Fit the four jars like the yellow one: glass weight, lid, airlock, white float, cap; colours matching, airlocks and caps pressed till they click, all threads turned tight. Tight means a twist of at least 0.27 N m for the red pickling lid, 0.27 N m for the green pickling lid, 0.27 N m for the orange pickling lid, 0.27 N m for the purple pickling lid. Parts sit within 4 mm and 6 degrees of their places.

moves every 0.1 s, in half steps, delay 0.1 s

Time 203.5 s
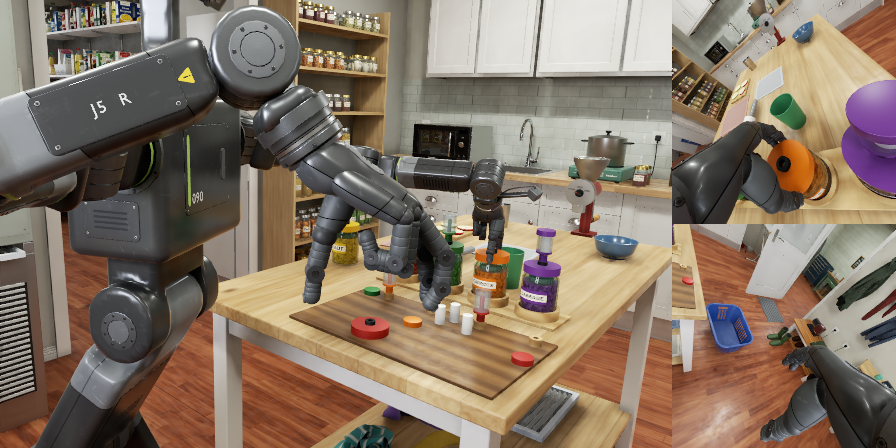C513 R508540366500600500600500501090t515494624i524600625m506600625r490541566l479539560e415519343 L598586573500600500446500416073t514495624i524407625m506407625r490460558l479459553e511536582

L499506502500598500500
L501508502500600500500t503466496i499516501m500516499r500499499l500499499
L500508500500600500500
L500506500500600500500
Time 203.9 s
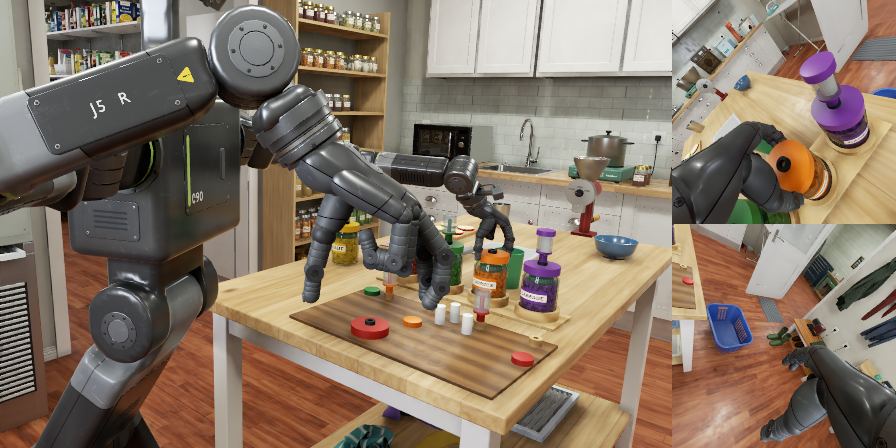C513 R508540366500600500600500501090t515494624i524600625m506600625r490541566l479539560e415519343 L598586573500600500405500469073t514495624i524407626m506407625r490459556l478458552e500534593

L502508499500600500500r500498499l500500499
L502508499500600500500
L502508499500600500500
L502508499501600502500
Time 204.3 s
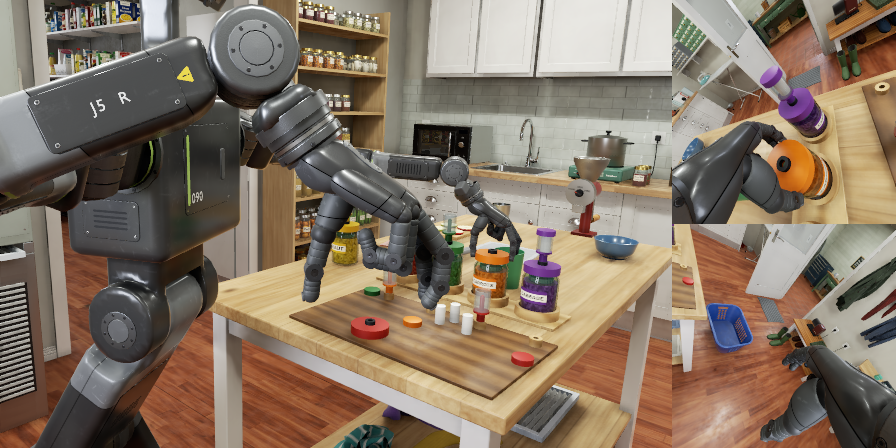C513 R508540366500600500600500501090t515494624i524600625m506600625r490541566l479539560e415519343 L598586574500600501407500538073t515495624i524407626m506408625r490457556l478458551e500534593

L504508499501600502500
L501508496498590501500
L500506494498554501500
L498506494500522500500
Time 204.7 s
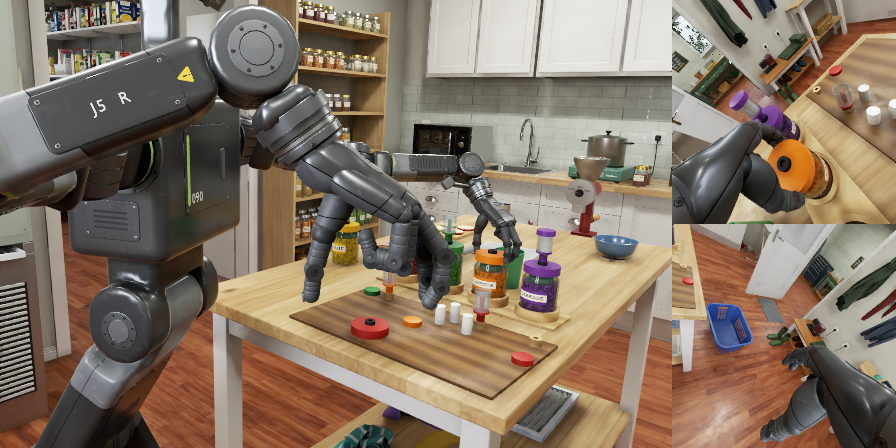C513 R509540366500600500600500501090t515494624i524600625m506600625r490541566l479539560e415519343 L598586574500600500440500580073t516496624i524408626m506408625r490457556l478458551e510535583

hold
hold
L499500498t500477499i499510501m500510500
Lt500495500i500502500m500502500
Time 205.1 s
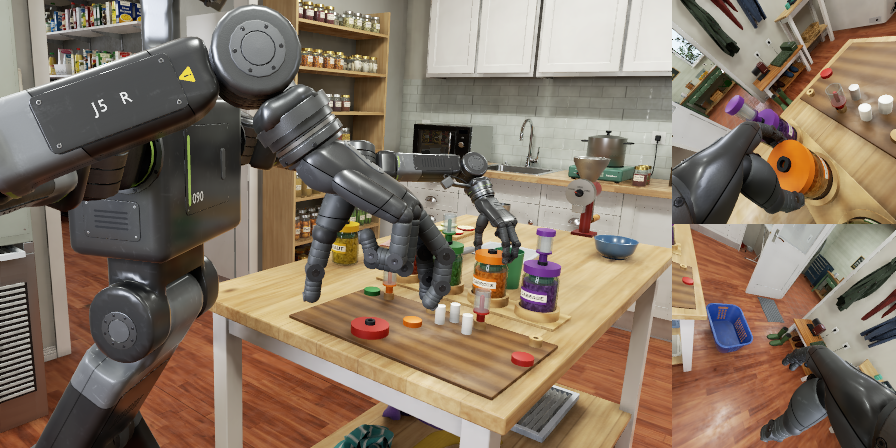C513 R509540366500600500600500501090t515494624i524600625m506600625r490541566l479539560e415519343 L598586574501600500443500582073t515496624i524408626m506408625r490457556l478458551e513534579

Lt500501500i500499500m500499500
L499498496t500501500i500499500m500499500
L499496496t500501500i500498500m500498500
L498494499500496500500t500501500i500497500m500497500
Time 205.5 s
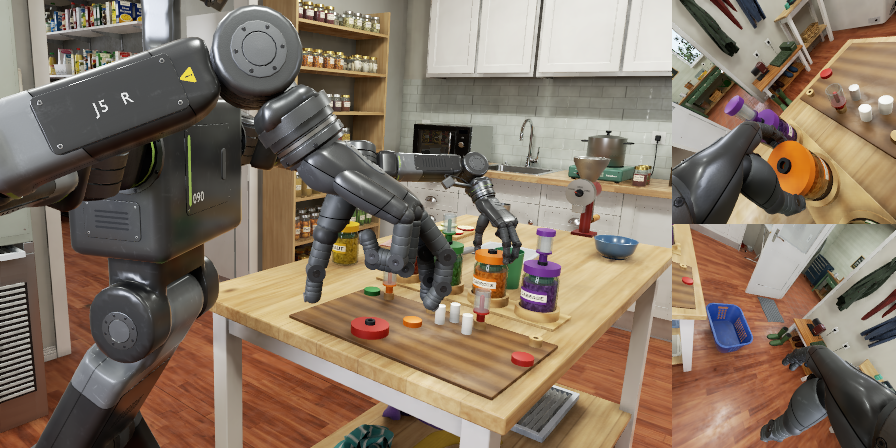C513 R509540366500600500600500501090t515494624i524600625m506600625r490541566l479539560e415519343 L599586573500600500444500583078t515500624i524406626m506407625r490457556l478458551e513534579

L498494501500474500500t500506500i500494500m500494500r500501502l500501501
L499496502500450500500m500496500r500504503l501503503
L496496501500436500500i500499500r500501505l500501504
L496496499499430498500t500499500r500501504l501501503
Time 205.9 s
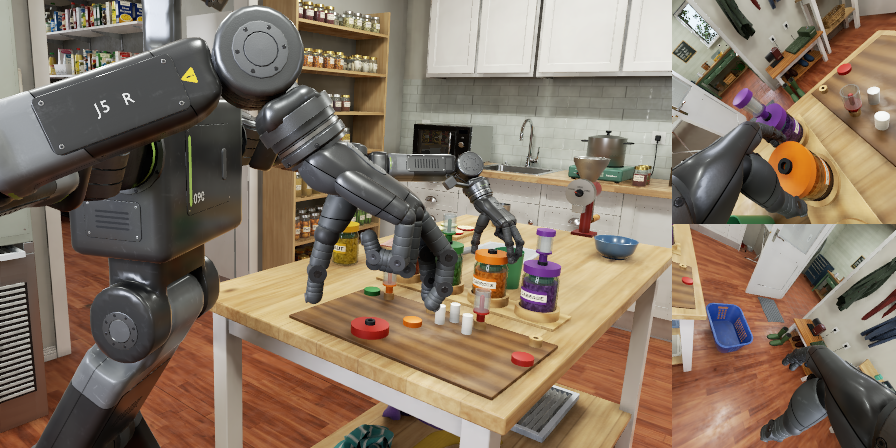C513 R509540366500600500600500501090t515494624i524600625m506600625r490541566l479539560e415519343 L599586574500600501422499563090t515506624i524401626m506402625r490460559l478460553e505536588

L496498499499426498500m501500500r500500507l501500506
L498498499499422498500r500501505
L499498498498420501500r500500504
L499498498498418501500e496514499
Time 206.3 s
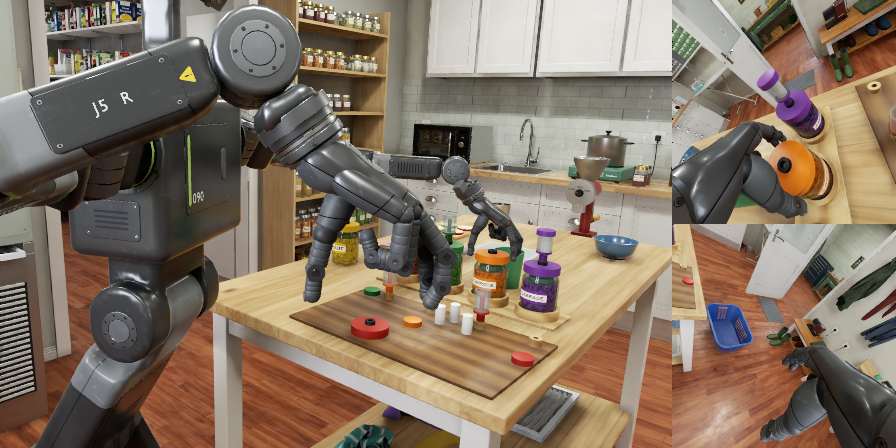C513 R509540366500600500600500501090t515494624i524600625m506600625r490541566l479539560e415519343 L598586574500600501401500514087t515504624i524402626m507402625r490460565l479461559e498534595

L499498498500412500500
L498498501500404500500
L500496500499396498500
L499498498499392498500
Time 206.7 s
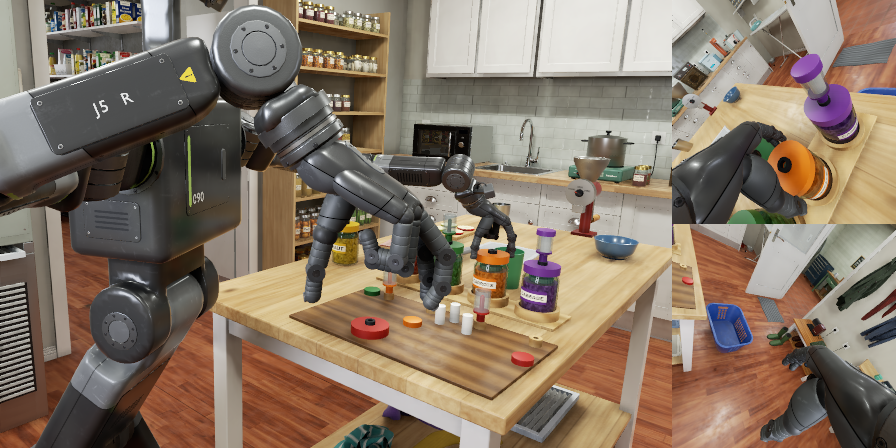C513 R509540366500600500600500501090t515494624i524600625m506600625r490541566l479539560e415519343 L598586573500600500409500459087t515504624i524402626m507402625r490459566l479461559e500537592

L499498498500414500500
L498498501501454502500
hold
hold
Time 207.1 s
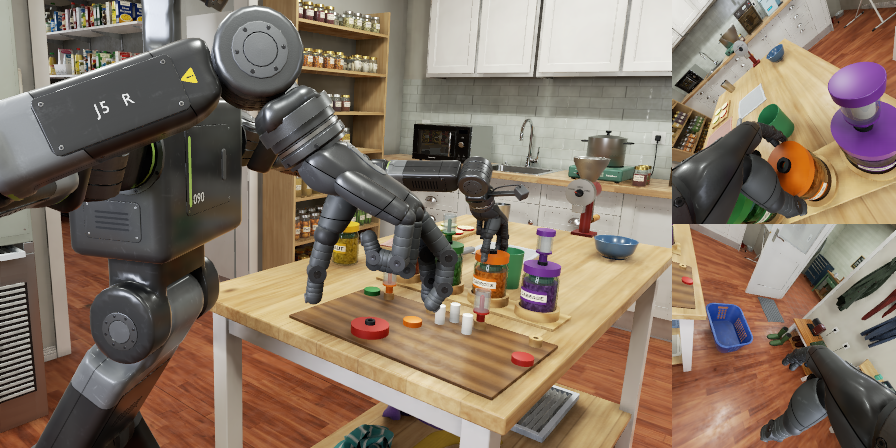C513 R509540366500600500600500501090t515494624i524600625m506600625r490541566l479539560e415519343 L598586573500600500439500421087t515504624i524402626m507402625r490459566l479461559e508540583

L496498501
hold
Lt500496500i500501499m500502500
Lt500494500i500503499m500505500
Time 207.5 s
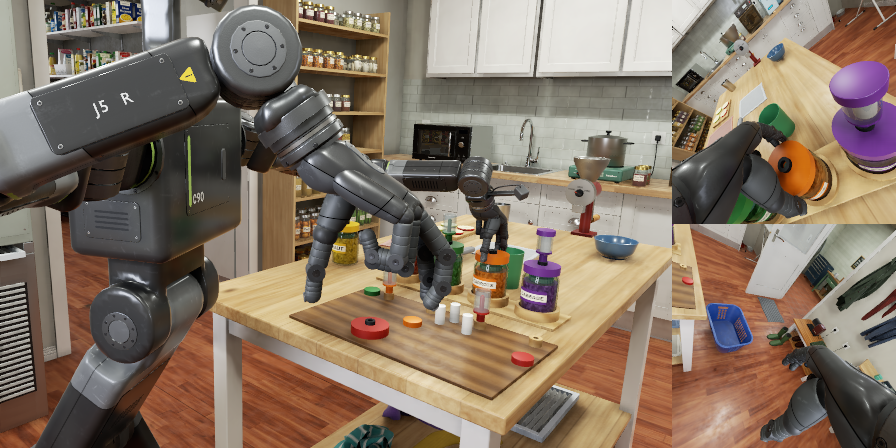C513 R509540366500600500600500501090t515494624i524600625m506600625r490541566l479539560e415519343 L598586573500600500439500421086t515503624i524402626m507402625r490459566l479461559e508540583

Lt500494500i500503500
Lt500494500i500505500m500505500
Lt500494500i500506500m499500500
L498500501t500499500i500501500
L498506501t500481500i499507501m500509499r500500499l500500499
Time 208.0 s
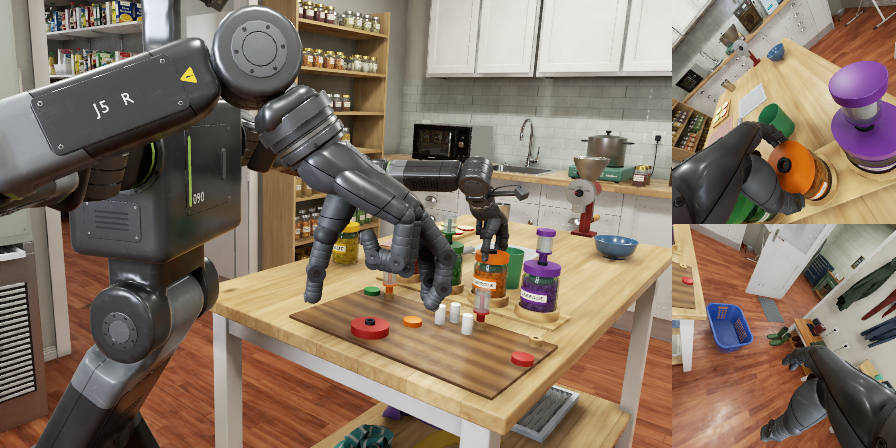C513 R509540366500600500600500501090t515494624i524600625m506600625r490541566l479539560e415519343 L598586573500600500439500421076t515498624i524407625m506406625r490459566l479461559e508540583

L498510501t502462496i499517501m500518498r500500497l500500497
L498514501t504449488i498526499m500525496
L499518502r500500497
L499520502t504450488i498527499m500527496r500500497l501499498
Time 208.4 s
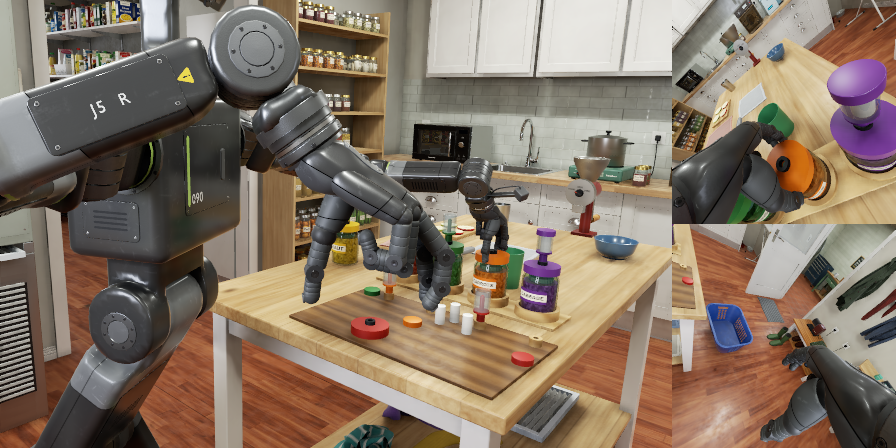C513 R508540366500600500600500501090t515494624i524600625m506600625r490541566l479539560e415519343 L598586573501600500439500421072t515494624i524407625m506407625r490460563l479460556e508540582

L499522502l501499498
Lr500500497l501499498
L499524502t504450487i498526499m500526496r500500497l500500498
L499526502501506502500
L499526504501538502500r500499497l500500498
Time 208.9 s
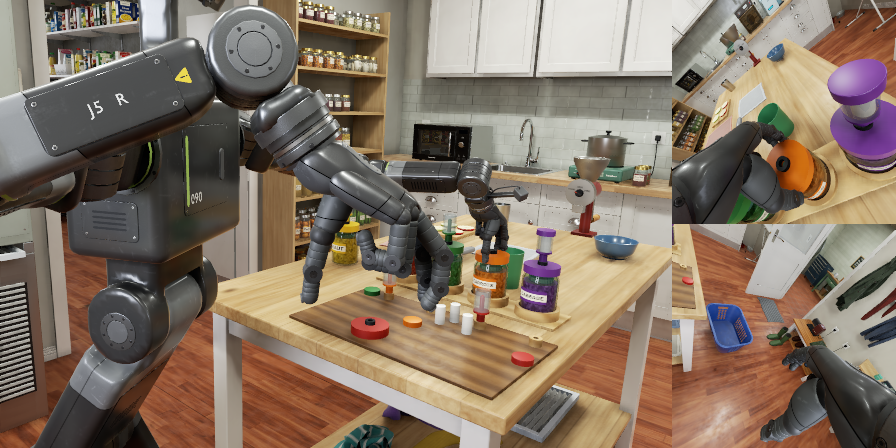C513 R508540365500600500600500501090t515494624i524600625m506600625r490541566l479539560e415519343 L598586573501600500438500421072t515494625i525407625m506407625r490460559l479460554e508541583

L501526504501574502500
L501526504502596501500
L501528502502600501500r499499499l500499499
L501528502501602502500
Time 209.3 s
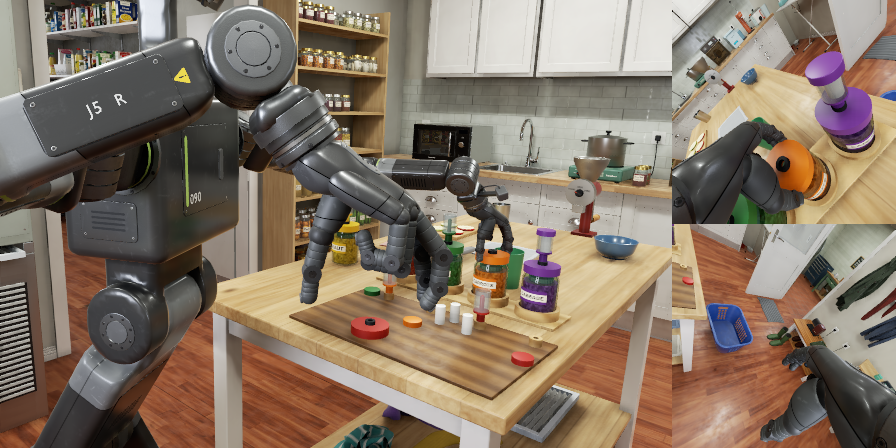C513 R508540366500600500600500501090t515494624i524600625m506600625r490541566l479539560e415520343 L598586573501600500408501461072t515494624i525408625m506407625r491459557l479459552e500539592

L502526501501600502500
L502526501502586501500
L502528501502560499500
L502528499500538500500
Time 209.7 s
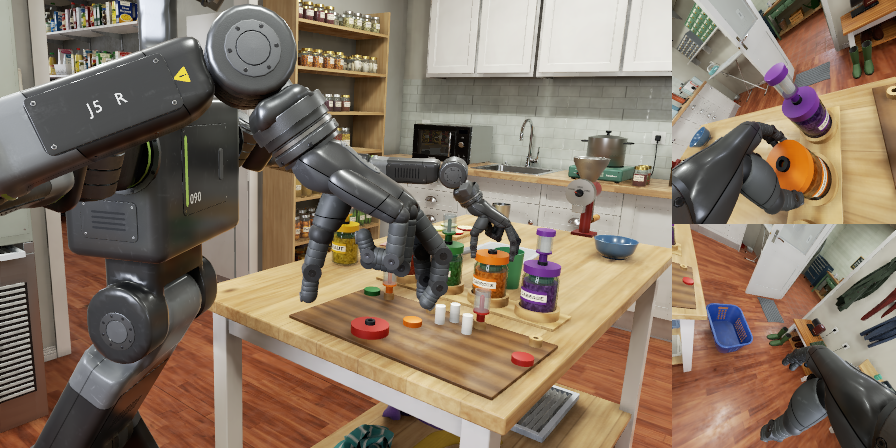C513 R508540366500600500600500501090t515494624i524600625m506600625r490541566l479539560e415520343 L598586574501600500403500523072t516495624i525408626m506407625r490458556l478458551e499538593

L502528499501528502500
L502526499501526502500
L501528498501526502500
L501528498501522502500
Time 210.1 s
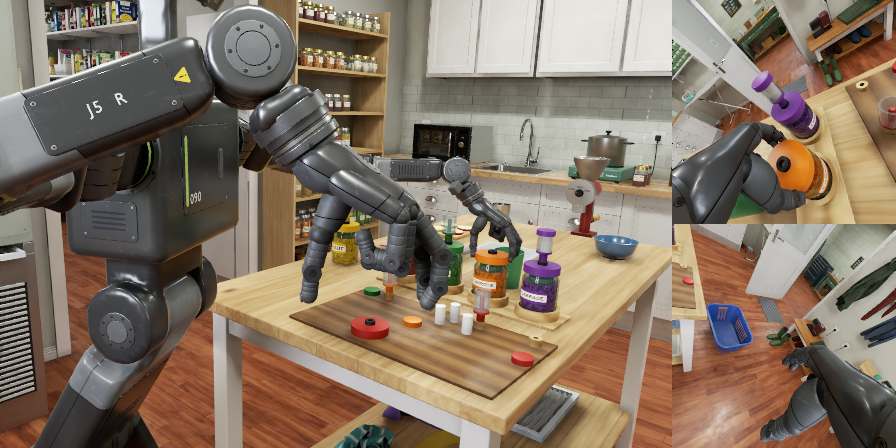C513 R508540366500600500600500501090t515494624i524600625m506600625r490541566l479539560e415520343 L598587574501600500408501539072t518495624i524408626m506408625r490458556l478458551e500538592

L501528498501518502500
L501528498501514502500
L501528496501512502500
L501528496501512502500
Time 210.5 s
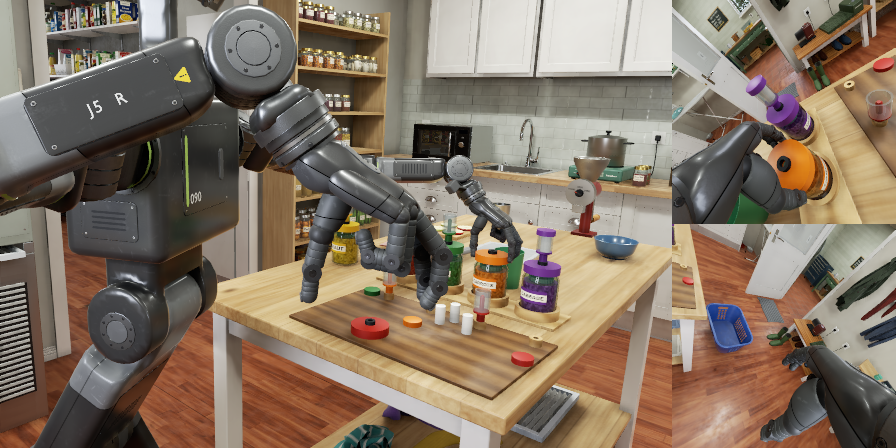C513 R508540366500600500600500501090t515494624i524600625m506600625r490541566l479539560e415520343 L598587574501600500413500549072t520495624i524408625m505408625r490458556l478458551e502539590

L501528496500512500500
L501528496500512500500
L501528496501512502500
L501526496501512502500
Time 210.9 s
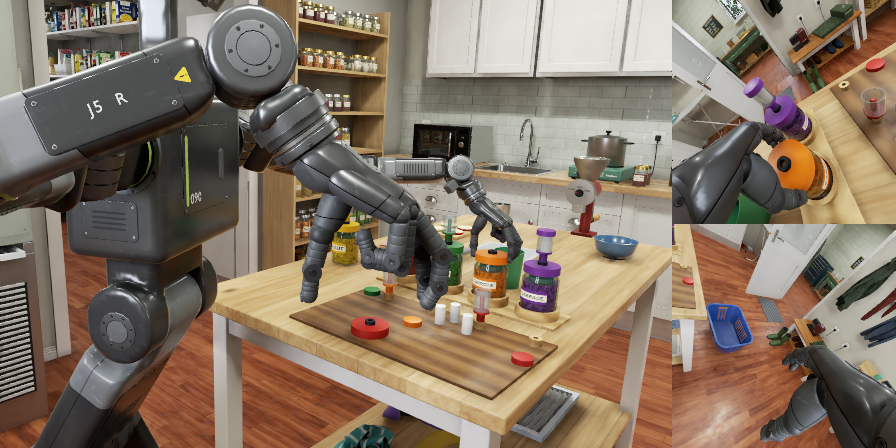C513 R508540366500600500600500501090t515494624i524600625m506600625r490541566l479539560e415520343 L598587574501600500415501553072t520495624i523408625m505409625r490458556l478458551e503539590

L501526496501512502500
L501528496501512502500
L501528496501512502500
L498526494501512502500
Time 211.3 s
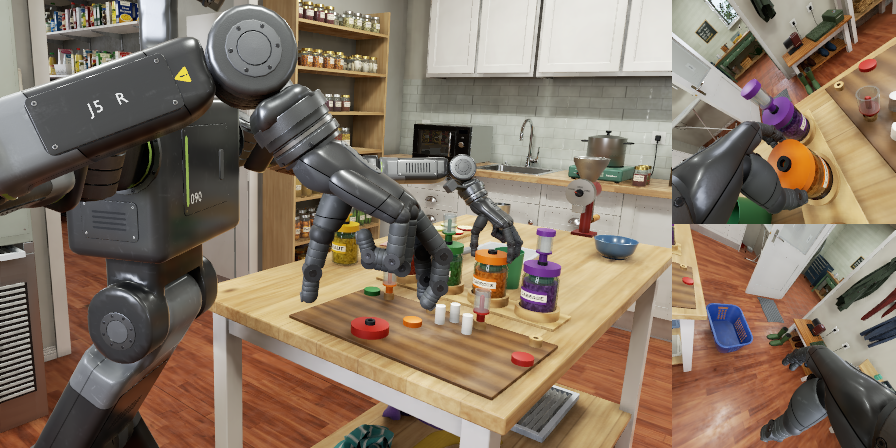C513 R508540366500600500600500501090t515494624i524600625m506600625r490541566l479539560e415519343 L598587574501600500419500558072t521495624i523408625m505409625r490458556l478458551e504539588

L498526494501512502500
L501528496501514502500
L501528496501514502500
L498526494501512502500
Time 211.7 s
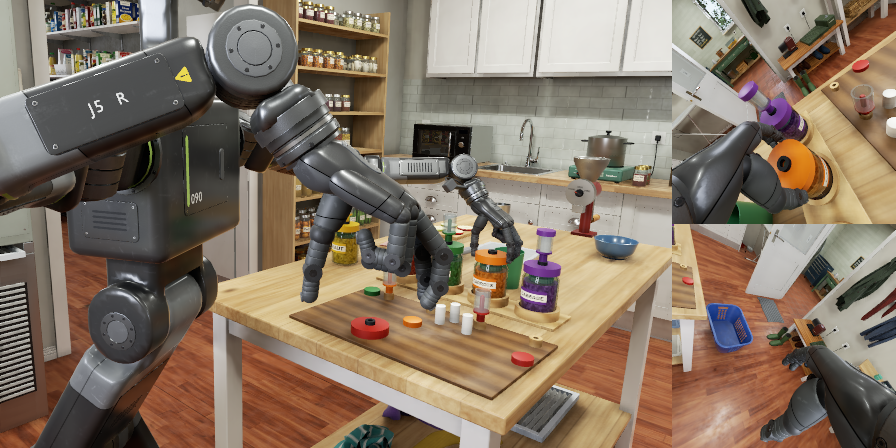C513 R508540366500600500600500501090t515494624i524600625m506600625r490541566l479539560e415519343 L598587574501600500422500562072t522495624i523408625m505409625r490458556l478458551e505539587

L498526494500512500500
L498526494501514502500
L504502501500500500500
hold
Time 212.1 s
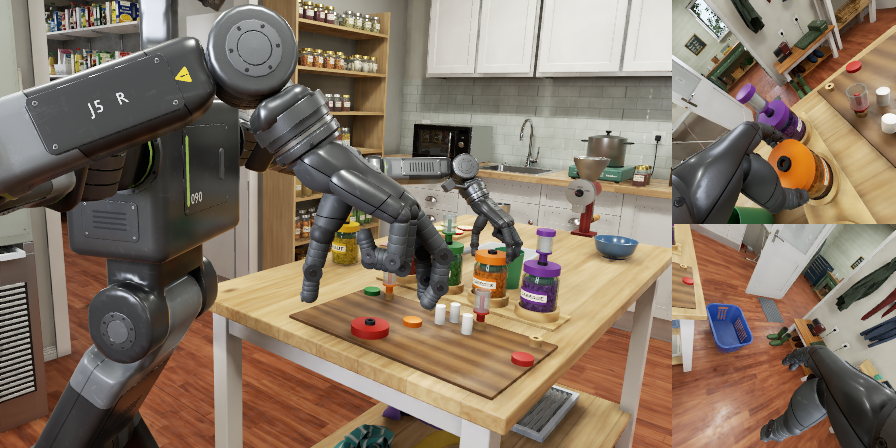C513 R508540366500600500600500501090t515494624i524600625m506600625r490541566l479539560e415519343 L598587574501600500425501566071t522495624i523408625m505409625r490458556l478458551e506539586

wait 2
L502504499
Lt499451489i497524499m500523496r500499500
Lt499475498i499512500m500511499
L502502499t500501500i501500500m500500501r500501500
Li500499500m500499500r500501500
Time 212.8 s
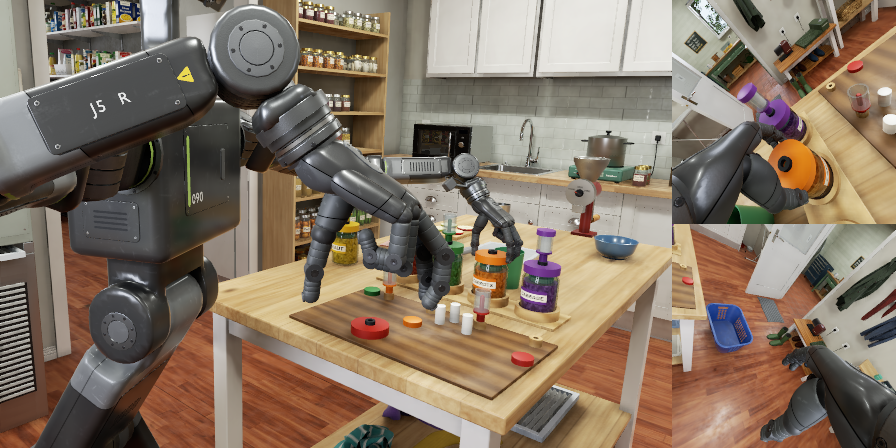C513 R508540366500600500600500501090t515494624i524600625m506600625r490541566l479539560e415519343 L599586574501600500424500565072t522496624i524408626m506409625r490458556l478458551e506539587

L502500499t500501500i500498500m500498500
L500498500t499500500i500498500m500498500
Lt499501500i500497500m500496500
L498494501t496508499i500491500m500492500r500501502l500501503
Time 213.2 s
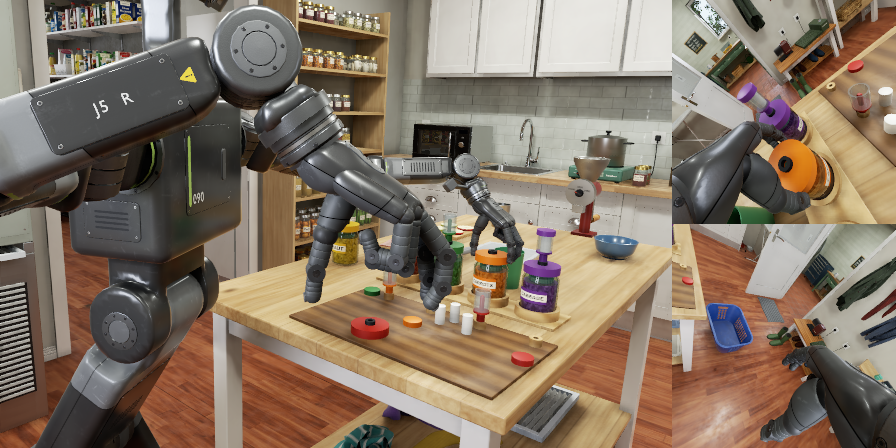C513 R509540366500600500600500501090t515494624i524600625m506600625r490541566l479539560e415519343 L599587574501600500424500565078t522500624i524406625m506407625r490459556l478458551e506539587

Lt494514498i499490499m500488500r500501506
L498480499t494510499i499492499r500501505l501503504
L495458495t496503500m500496500l501501505
L482446478500504500500i500499500m500501500r500500502
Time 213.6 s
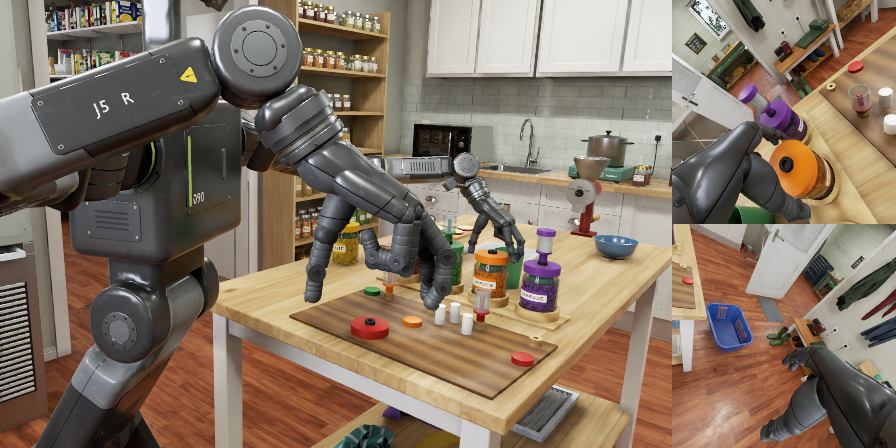C513 R509540366500600500600500501090t515494624i524600625m506600625r490541566l479539560e415519343 L599585574501600500424501565096t517511623i524396625m506395625r490460561l478460554e506538587

L461454455500508500500t499497501i500501501m500503500r500500502
L442472433500512500500i500503501r500500502l500500502
L436488424498512501500r500500502
L438500426499512502500r500500502
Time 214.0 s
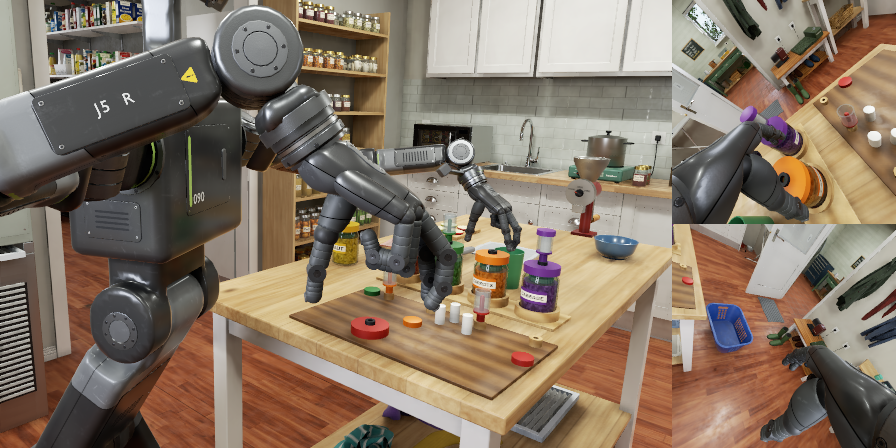C513 R509540366500600500600500501090t515494624i524600625m506600625r490541566l479539560e415519343 L592577566501600501428501569096t515509624i524397625m506397625r490460563l479461558e500536593

L446502432499512502500r500500502
L456502446498510501500
L469500461498506501500e487492512
L482500478500504500500
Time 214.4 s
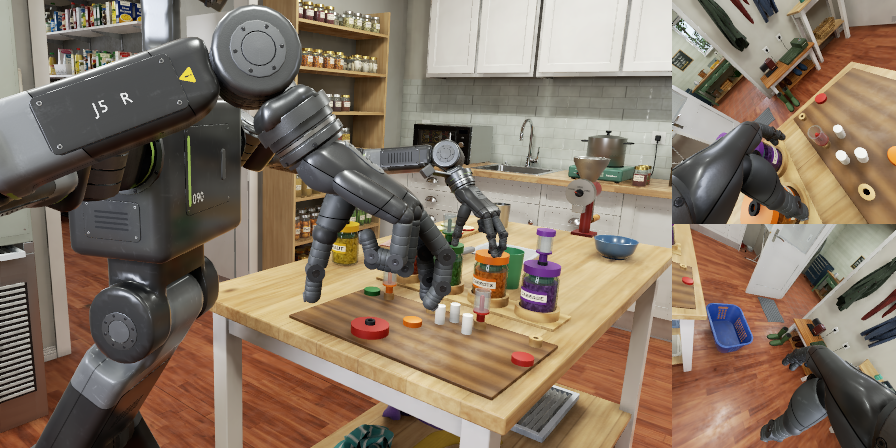C513 R509540366500600500600500501090t515494624i524600625m506600625r490541566l479539560e415519343 L581577552501600500433500575096t515509624i524397625m506397625r490460566l479461559e494537597

L492498492
hold
hold
hold
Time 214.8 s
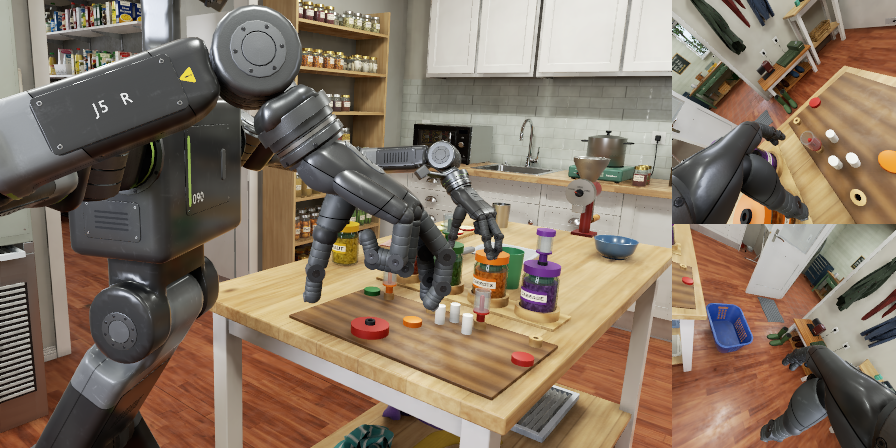C513 R509540366500600500600500501090t515494624i524600625m506600625r490541566l479539560e415519343 L579577549501600500435500576096t515509624i524397625m506397625r490460566l479461559e493535598

B495503500
L499498498 B484509500
B470517499
B459523499
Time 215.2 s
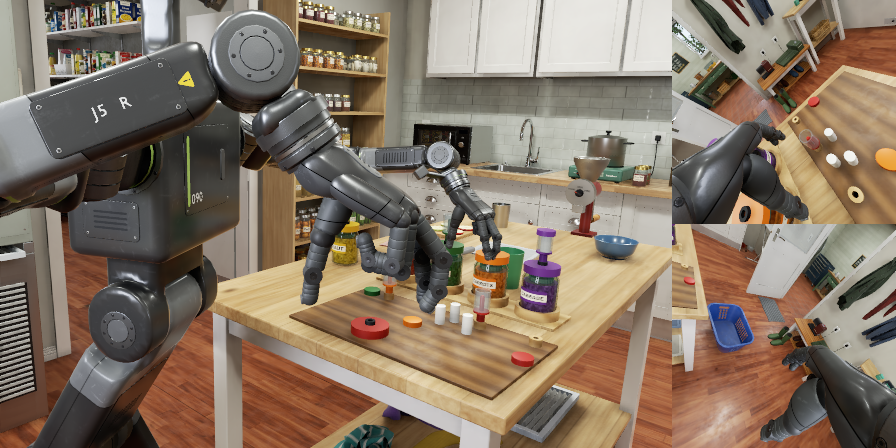C513 R507541368499600501600501501090t515494624i524600625m506600625r490541566l479539560e413519345 L577577551500600500435500576096t515509624i524397625m506397625r490460566l479461559e492535600

B454525499
B458522499
B468517499
B484509499
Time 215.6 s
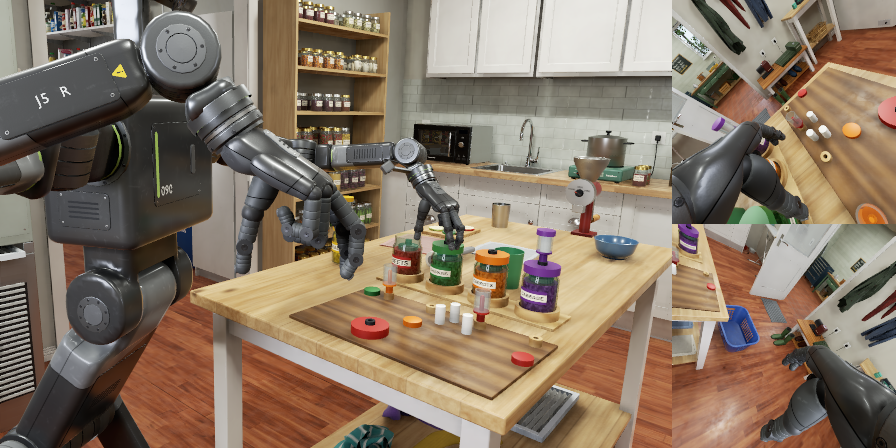C513 R488538384501600500600499500090t515494624i524600625m506600625r490541566l479539560e397519359 L559576567501600499435501576096t515509624i524397625m506397625r490460566l479461559e477535614

L515504486
hold
hold
hold
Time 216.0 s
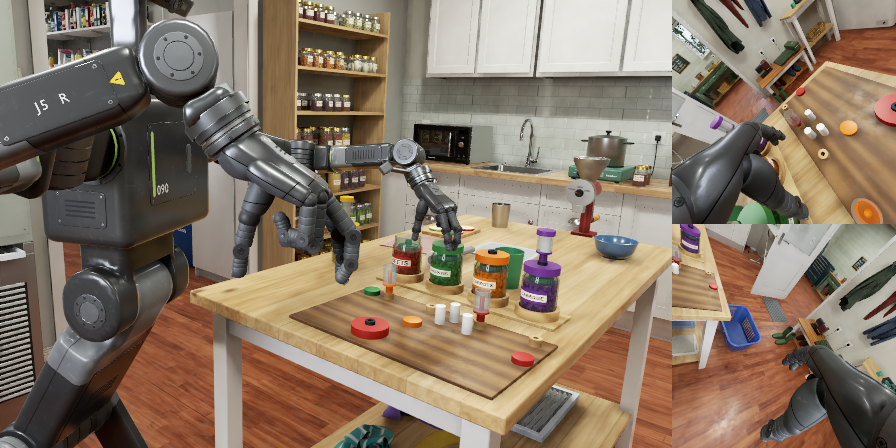C513 R490541383499600501600501500090t515494624i524600625m506600625r490541566l479539560e395520362 L560578566500600500435500576096t515509624i524397625m506397625r490460566l479461559e475536616

hold
hold
hold
hold
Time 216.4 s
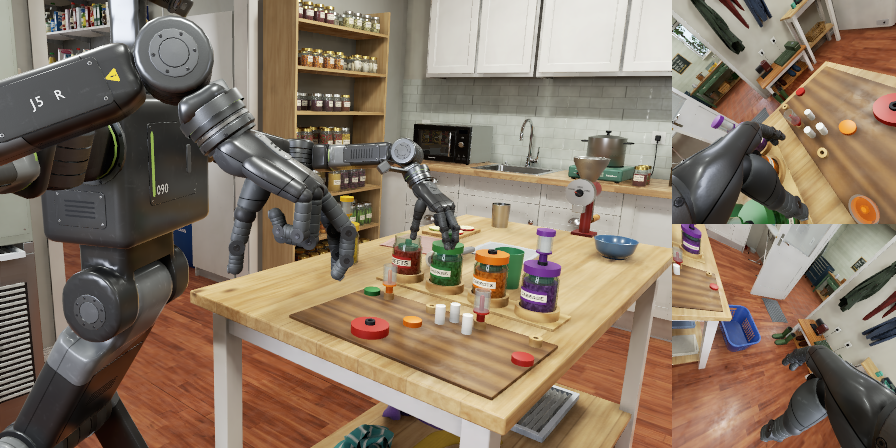C513 R488539385500600500600500500090t515494624i524600625m506600625r490541566l479539560e394519362 L559577568501600500435501576096t515509624i524397625m506397625r490460566l479461559e474536617

hold
hold
hold
Le499484504
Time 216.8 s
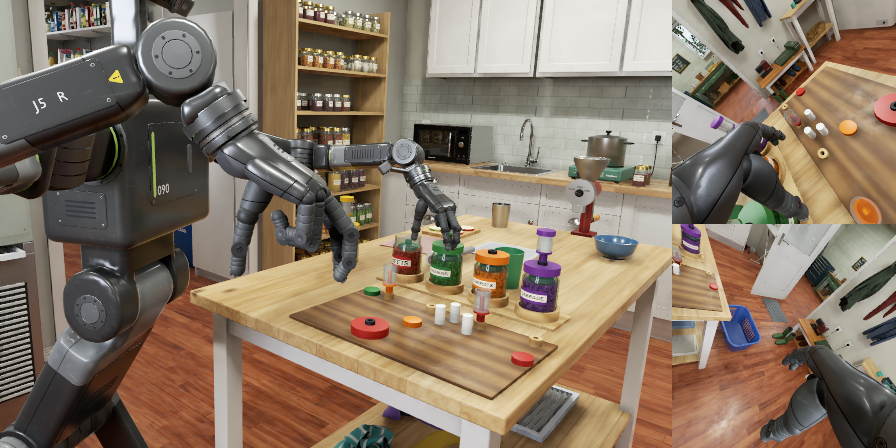C513 R489540384500600500600500500090t515494624i524600625m506600625r490541566l479539560e395519362 L560577567501600500435500576096t515509624i524397625m506397625r490460566l479461559e474536617

Le498468509
Le500464508
Le500468506
Le501472504
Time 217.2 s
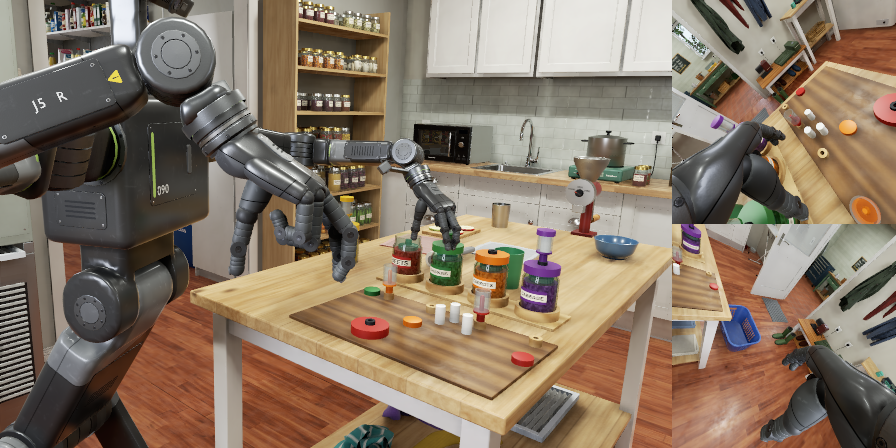C513 R488540384500600500600500500090t515494624i524600625m506600625r490541566l479539560e395520362 L559577567501600500435500576096t515509624i524397625m506397625r490460566l479461559e475531618

Le499470504
Le502476501
Le502476501
Le501474502
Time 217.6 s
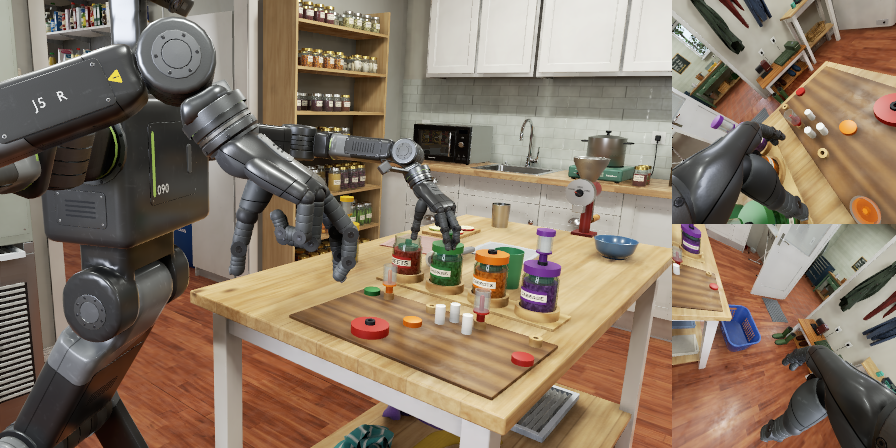C513 R488540384500600500600500500090t515494624i524600625m506600625r490541566l479539560e395519362 L559577567501600500435500576096t515509624i524397625m506397625r490460566l479461559e475524618

Le501472502
Le504476499
Le504476499
Re502502499 Le504478499
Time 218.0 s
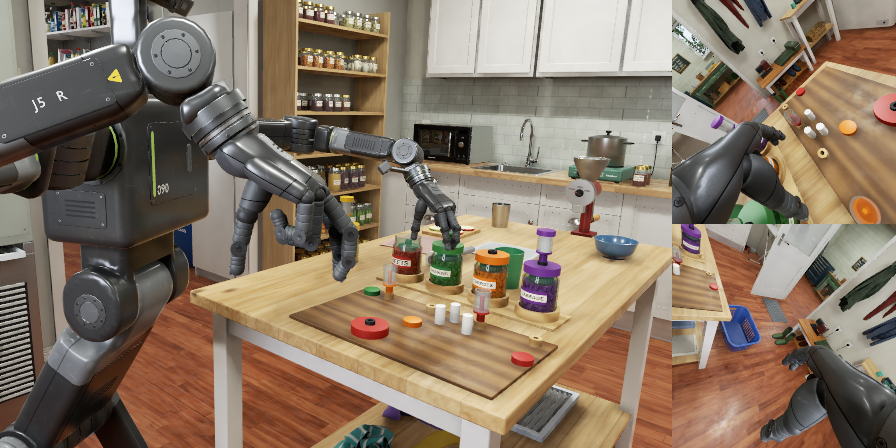C513 R488540384500600500600500500090t515494624i524600625m506600625r490541566l479539560e394519362 L559577567501600500435500576096t515509624i524397625m506397625r490460566l479461559e475519618

hold
hold
Le502494499
hold
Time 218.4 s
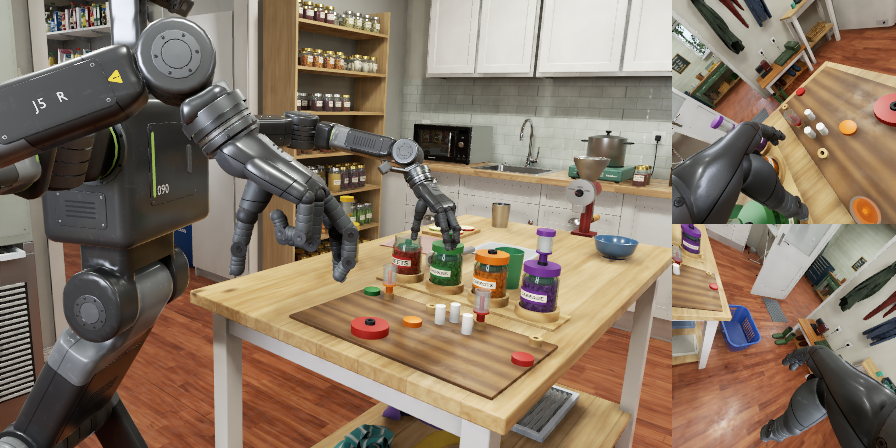C513 R488540384500600500600500500090t515494624i524600625m506600625r490541566l479539560e395519362 L559577567501600500435500576096t515509624i524397625m506397625r490460566l479461559e476517618

hold
L482510480500496500500
L466518458500490500500
L448528437500484500500
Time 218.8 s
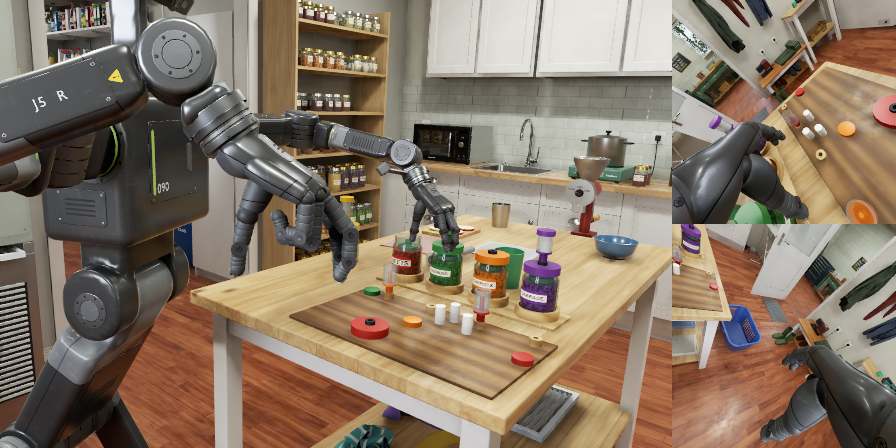C513 R489540384500600500600500500090t515494624i524600625m506600625r490541566l479539560e394519362 L557578564501600500434500575096t515509624i524397625m506397625r490460566l479461559e475516618

L438532426500480500500
L432538417500478500500
L432538417500478500500e512500492
L434538418500478500500
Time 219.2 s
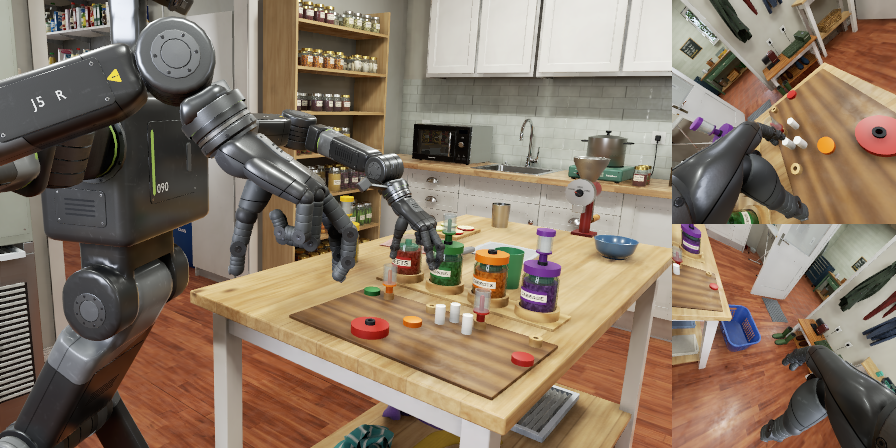C513 R488540384500600500600500500090t515494624i524600625m506600625r490541566l479539560e394519362 L545586549500600500424500565096t515509624i524397625m506397625r490460566l479461559e474517619

L434538418500478500500
L434540418498478501500
L435538420498478501500
L441532427498480501500e548528454
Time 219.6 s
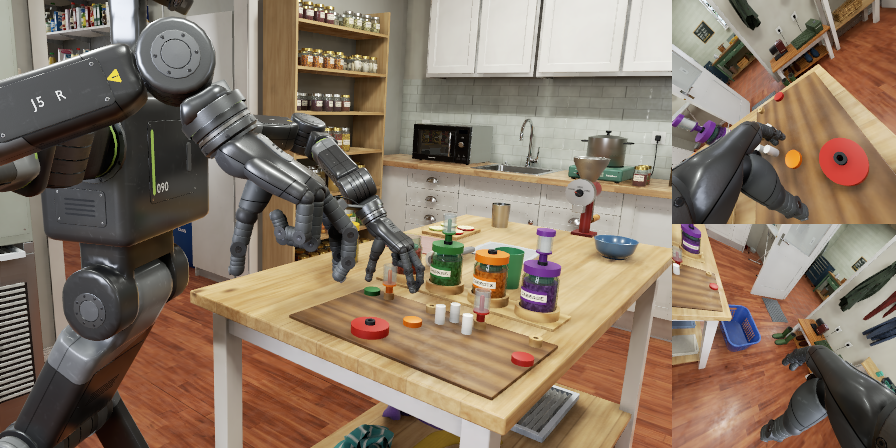C513 R488540384500600500600500500090t515494624i524600625m506600625r490541566l479539560e394519362 L529595530500600500414500551096t515509624i524397625m506397625r490460566l479461559e482521613

L450530437500482500500e546524456
L466528458500488500500
L479526477500494500500
L492518494
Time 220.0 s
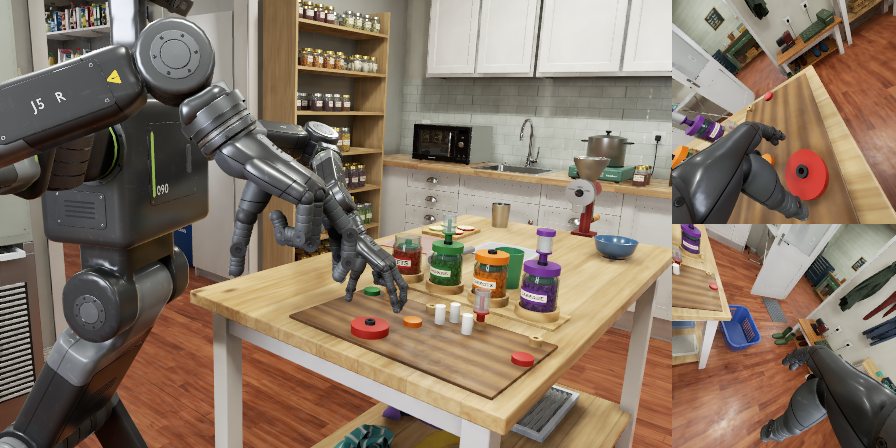C513 R488540384500600500600500500090t515494624i524600625m506600625r490541566l479539560e395520362 L522601521500600500410500544096t515509624i524397625m506397625r490460566l479461559e488525607

L498506501500498500500
L501500502
hold
hold
hold
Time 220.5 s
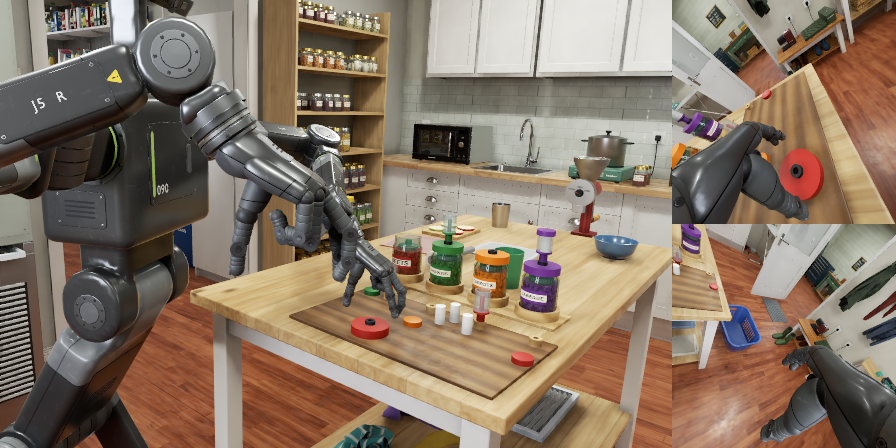C513 R488540384500600500600500500090t515494624i524600625m506600625r490541566l479539560e395520362 L521602520500600500410500543096t515509624i524397625m506397625r490460566l479461559e489527605

L501514502
L501530502
L499542502
L501540502
L500532500
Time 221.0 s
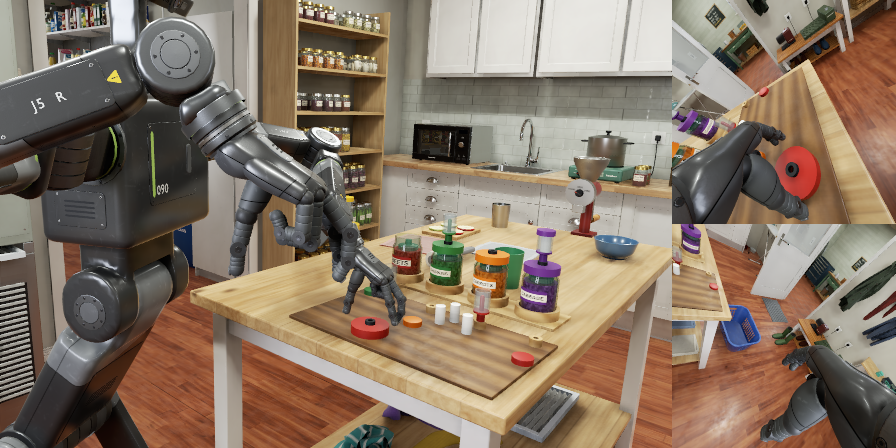C513 R488540384500600500600500500090t515494624i524600625m506600625r490541566l479539560e395520362 L521609520500600501410500543096t515509624i524397625m506397625r490460566l479461559e489531604

L500520500
L499508502
L499502502
hold
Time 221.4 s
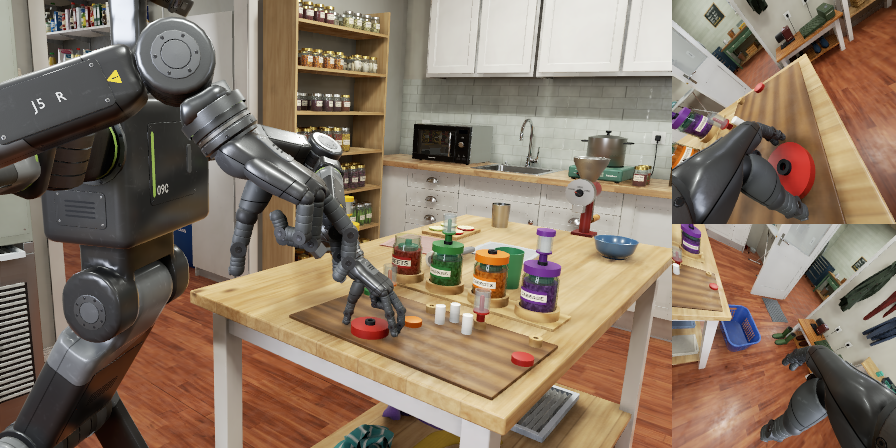C513 R488540384500600500600500500090t515494624i524600625m506600625r490541566l479539560e395520362 L521613520500600500410500543096t515509624i524397625m506397625r490460566l479461559e490533603

hold
Lt500494500i500505500m500505500
hold
Lt500494500i500504500m500505500
Lt500494500i500504500m500505500
